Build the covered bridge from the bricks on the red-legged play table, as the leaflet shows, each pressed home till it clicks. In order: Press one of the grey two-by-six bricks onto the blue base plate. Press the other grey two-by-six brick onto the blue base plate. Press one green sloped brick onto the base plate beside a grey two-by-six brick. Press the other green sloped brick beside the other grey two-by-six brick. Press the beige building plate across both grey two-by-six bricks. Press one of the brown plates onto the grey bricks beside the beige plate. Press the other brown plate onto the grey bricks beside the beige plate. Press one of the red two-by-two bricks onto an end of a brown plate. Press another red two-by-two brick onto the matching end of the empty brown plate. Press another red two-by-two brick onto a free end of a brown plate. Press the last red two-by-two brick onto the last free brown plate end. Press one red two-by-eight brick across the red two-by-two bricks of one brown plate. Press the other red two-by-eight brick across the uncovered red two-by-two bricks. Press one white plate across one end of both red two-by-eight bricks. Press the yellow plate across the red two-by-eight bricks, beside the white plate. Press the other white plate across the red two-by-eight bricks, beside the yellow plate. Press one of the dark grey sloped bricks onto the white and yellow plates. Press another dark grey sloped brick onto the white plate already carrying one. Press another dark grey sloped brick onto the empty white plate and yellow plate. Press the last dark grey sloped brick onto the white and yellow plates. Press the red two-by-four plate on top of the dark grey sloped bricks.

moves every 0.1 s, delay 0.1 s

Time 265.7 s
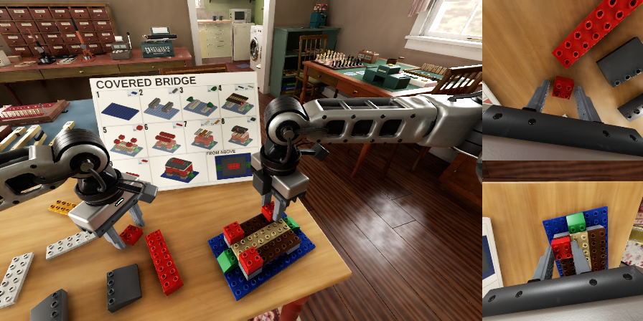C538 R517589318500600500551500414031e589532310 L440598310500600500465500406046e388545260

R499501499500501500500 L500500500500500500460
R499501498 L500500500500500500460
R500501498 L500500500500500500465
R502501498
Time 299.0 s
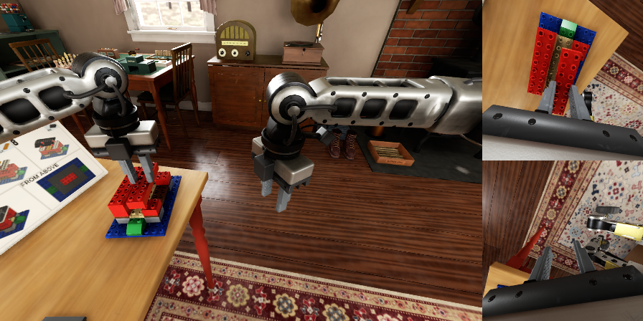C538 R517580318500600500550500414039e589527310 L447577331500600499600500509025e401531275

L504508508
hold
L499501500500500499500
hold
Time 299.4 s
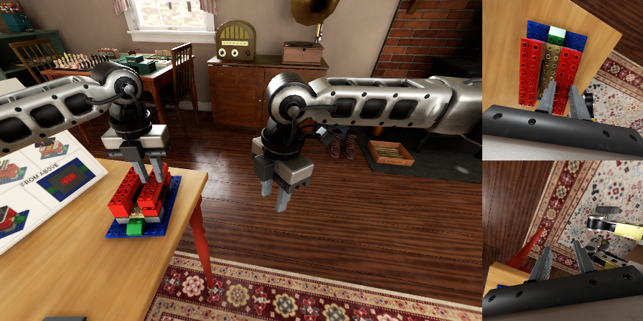C538 R517580318500600500550500414039e589527310 L449580334500600500600500504025e405533277

L500500500500500500500
hold
L500501500
L500503500
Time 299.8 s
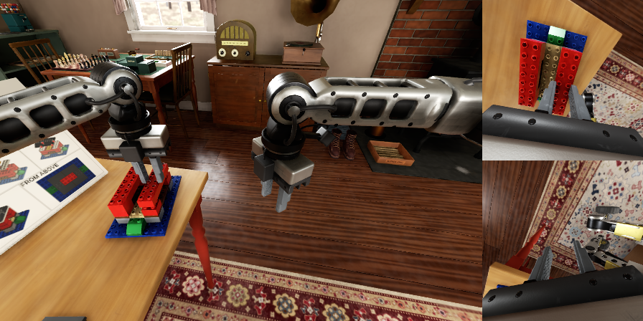C538 R517580318500600500550500414039e589527310 L449580334500600500600500504025e405533277

L501505500
L501504500
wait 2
L500502498
hold
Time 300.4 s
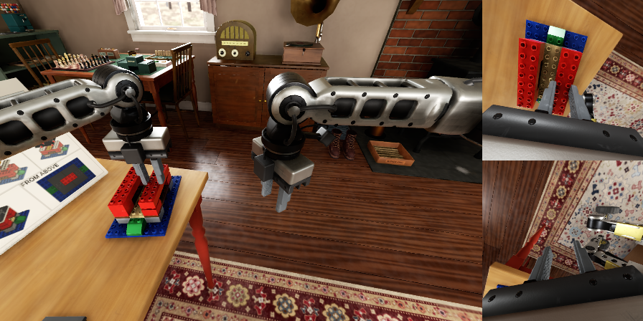C538 R517580318500600500550500414039e589527310 L449581334500600500600500504025e405534277

L501501499
L502501501
L501501502
L499501503
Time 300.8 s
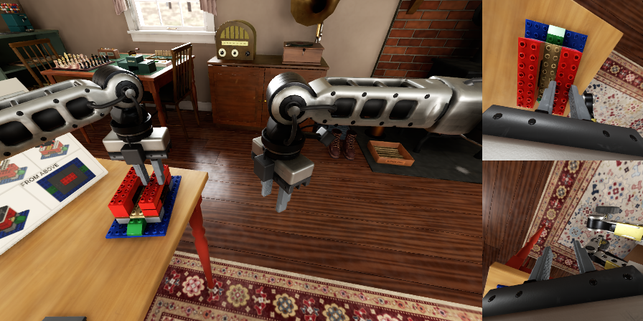C538 R517580318500600500550500414039e589527310 L450581334500600500600500504025e405534278

L497501501
L497501499
L499501498
L501502498
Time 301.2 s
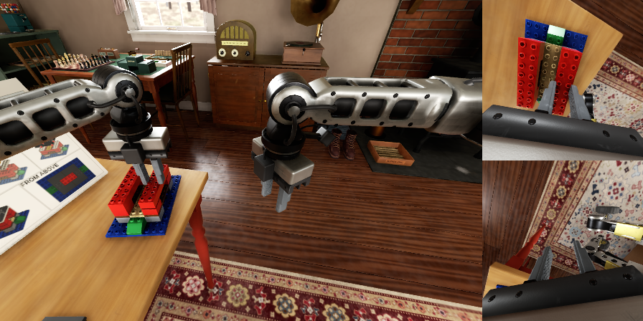C538 R517580318500600500550500414039e589527310 L449581334500600500600500504025e405534277

L501507499
L501512500
L501516500
L500518500
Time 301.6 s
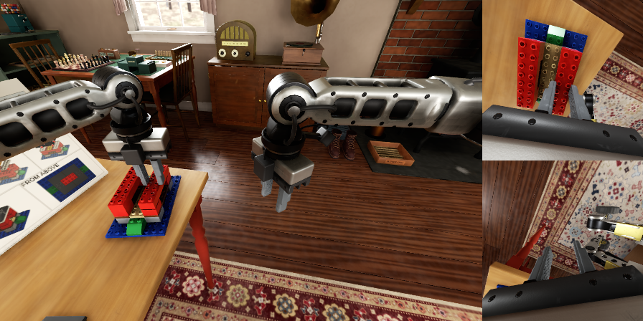C538 R517580318500600500550500414039e589527310 L449582334500600501600500504025e405534278

L500517500
L500515500
L500509500
L500503500
L501502500
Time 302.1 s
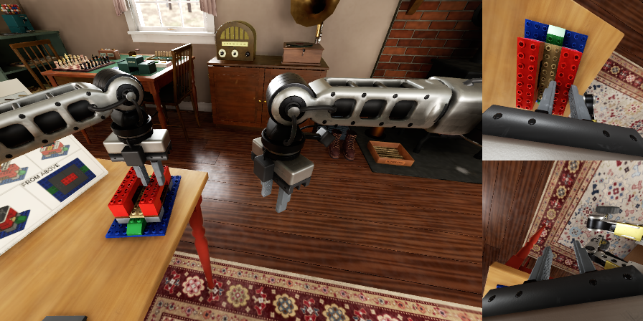C538 R517580318500600500550500414039e589527310 L449582334500600501600500504025e405534277

hold
hold
hold
L501500500499501500513
L500498500
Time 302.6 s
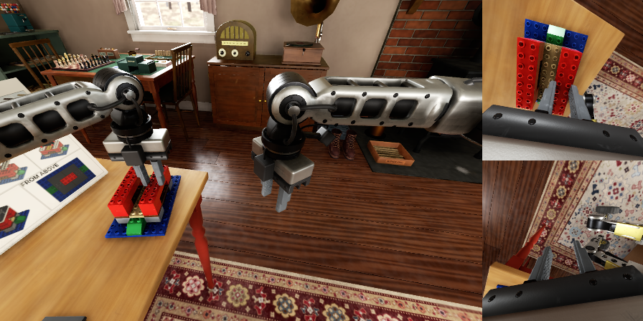C538 R517580318500600500550500414039e589527310 L449582334500600500600500504025e405534277

L500496500
L499493498
L491490486500499500500
L482489472
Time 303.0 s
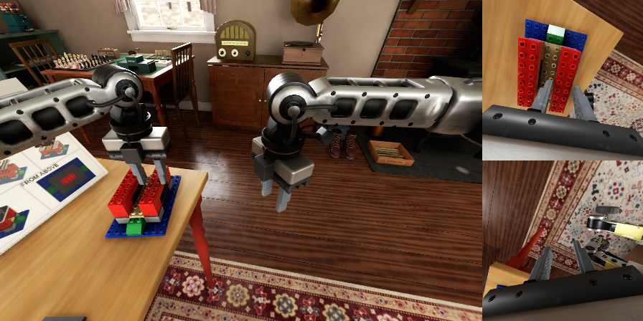C538 R517580318500600500550500414039e589527310 L449580333500600500600500503038e405533277

L475493461
L472500455
L469506453500499500500
L469507452
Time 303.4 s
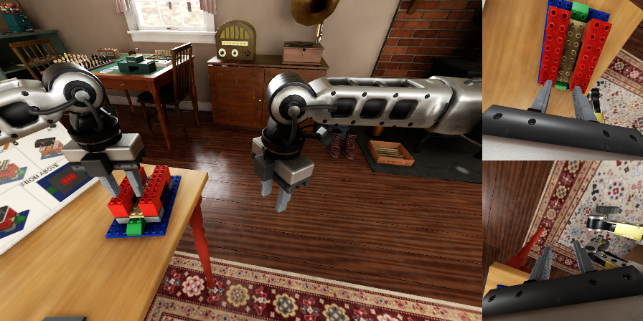C538 R517580318500600500550500414039e589527310 L439578319500600500600500504038e391533266

L470507452
L470507452499499500500
L470508452
L469507452
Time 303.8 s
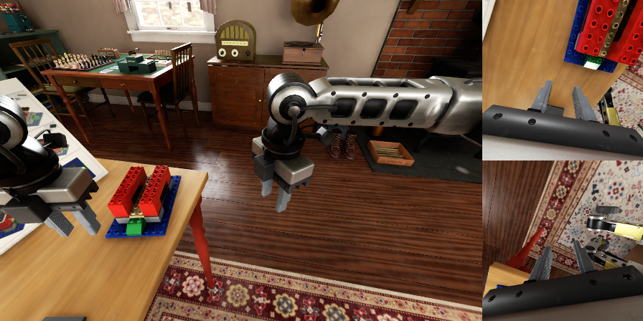C538 R517580318500600500550500414039e589527310 L426580298500600501600500506038e378535246

L469507452499499500500
L470507453
L470507453
L470507453500499500500
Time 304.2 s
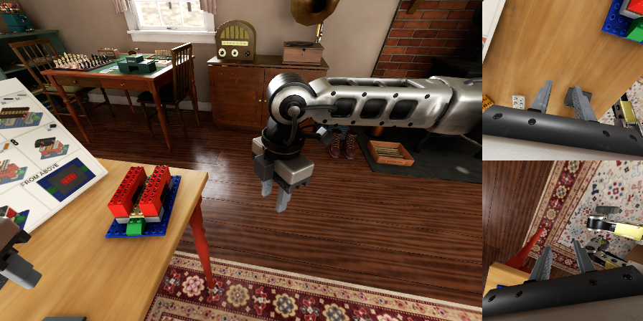C538 R517580318500600500550500414039e589527310 L413584278500600500600500507038e371535220

L470508453
L470508453499499500500
L471511456
L475513461
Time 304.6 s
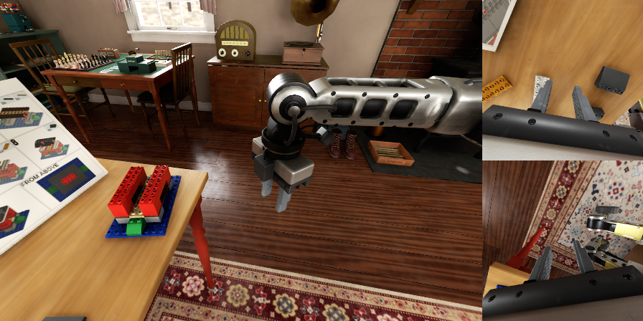C538 R517580318500600500550500414039e589527310 L400587258500600500600500508038e375530190

L483514473500499500500
L491513485
L496509495
hold
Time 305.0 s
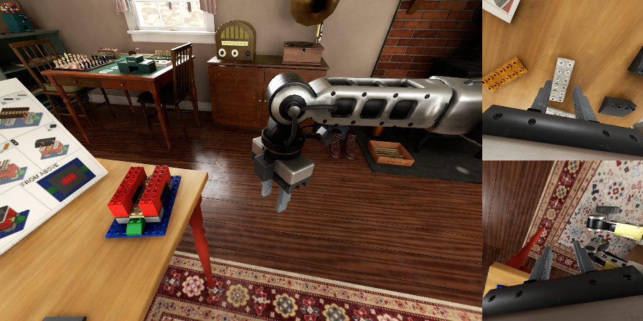C538 R517580318500600500550500414039e589527310 L392592246500600500600500509038e383526175

L499500500
hold
Re501495500 L500501500e499492502
L500506500e498492503
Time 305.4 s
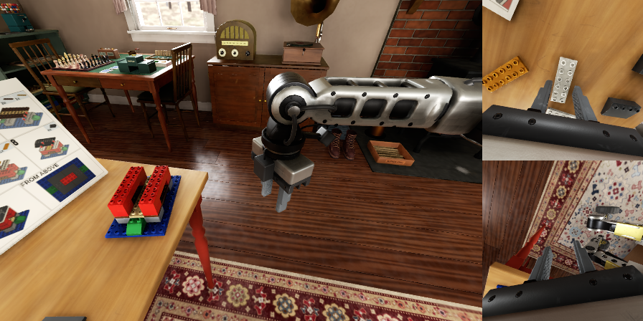C538 R517580318500600500550500414039e589527310 L392593246500600500600500509038e383526175

L500511500e498498503
L500511500e498501504
L501507500e499502501
L500503501e499499502
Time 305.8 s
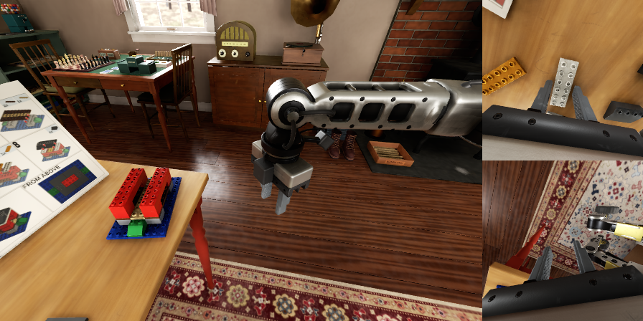C538 R517582318500600500550500414039e589527310 L392599245500600500600500509038e382526176

Le500501500
hold
hold
L500500500500500500487
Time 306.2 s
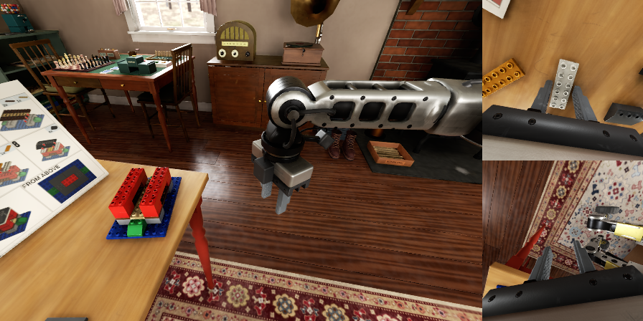C538 R517582318500600500550500414039e589527310 L392599246500600500600500509038e382525177

L500500500
hold
L500500500500500500497
hold
L500500500500500500496
L500500500500500500509
L500502500
L500505500
hold
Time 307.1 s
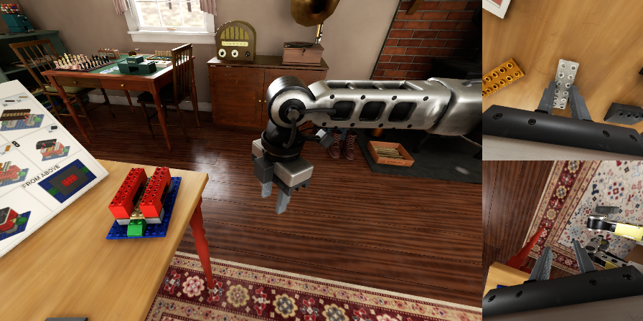C538 R517582318500600500550500414039e589527310 L392599246500600500600500509025e382525177

hold
hold
hold
L500492500500497500490
L501480501500493500500
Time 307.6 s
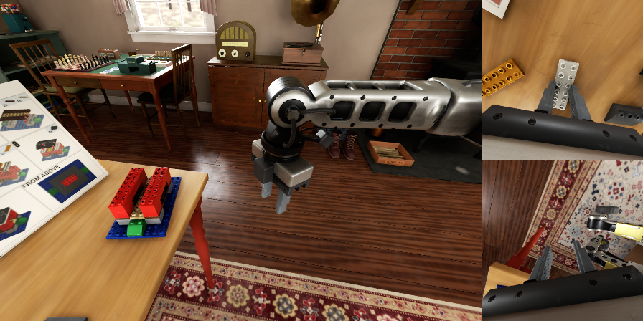C538 R517582318500600500550500414039e589527310 L392598246500600500599500511025e382525177

L503464506500488500500
L507454513500484500500
L512458525499481500500
L517468537499480500500
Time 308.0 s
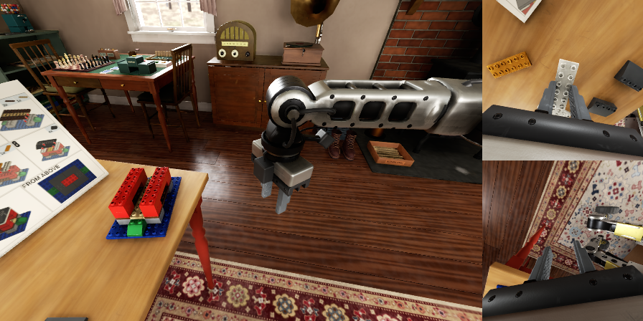C538 R517581318500600500550500414039e589527310 L394583250500600500596500529025e381526177

L522481546500480500500
L524492550500481500500
L524498551500481500500e487512569
L524500551501480500500e496508567
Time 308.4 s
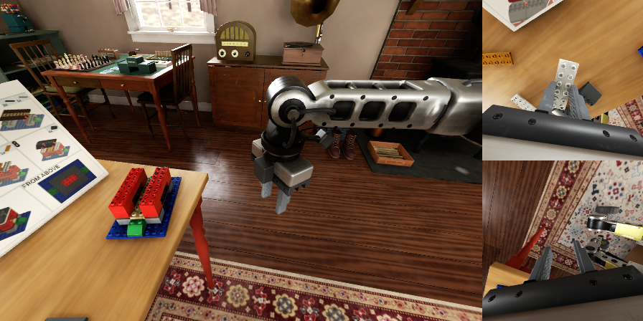C538 R517582318500600500550500414039e589527310 L405577272500600499582501558025e371534209

L525500551501480500500e502507564
L525501551501481500500e508507562
L524500551500481500500e512504558
L524500551501480500500e517503555
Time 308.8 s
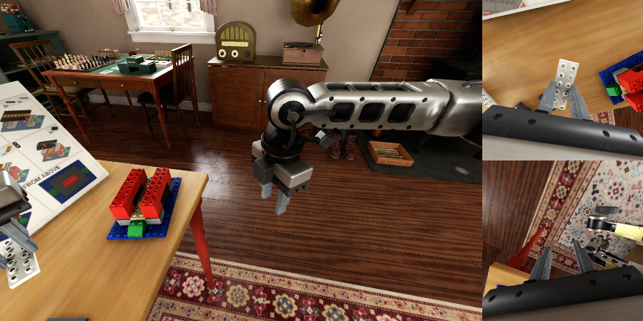C538 R517582318500600500550500414039e589527310 L415577293500600499562501579025e374536236

L524500550501480500500
L524500550501481500500
L524500551501481500500
L524501551501480500500
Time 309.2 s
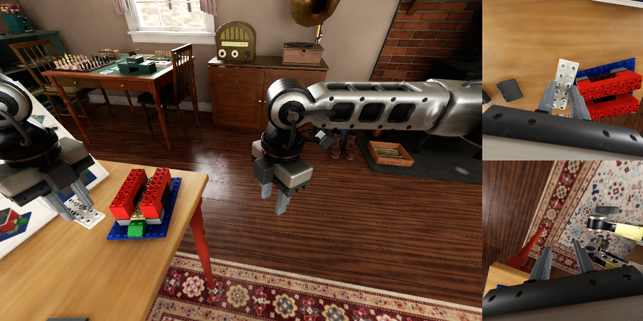C538 R517582318500600500550500414039e589527310 L424577312500600499540501592025e382537253

L524501551501480500500
L523501550501481500500
L522502548501482500500
L520504544501483500500
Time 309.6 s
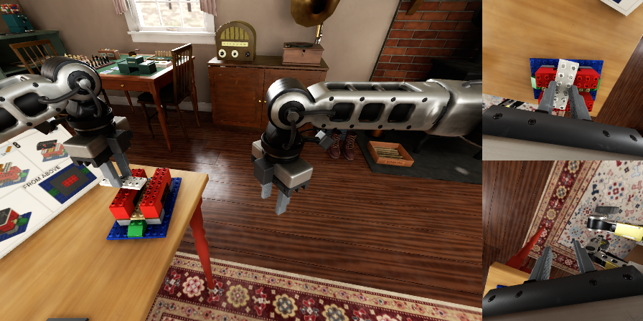C538 R517582318500600500550500414039e589527310 L436577336500600499509501600025e401536275

L514506532501487500500
L508508519501492500500
L503506509501496500500
hold
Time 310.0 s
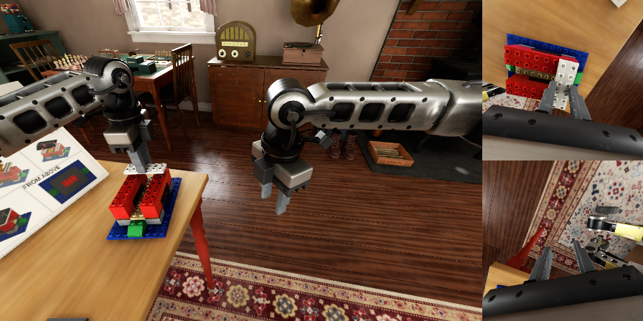C538 R517582318500600500550500414039e589527310 L441580345500600500495500600025e411535281

hold
L499500500
hold
L500502500
L500503499500501500500
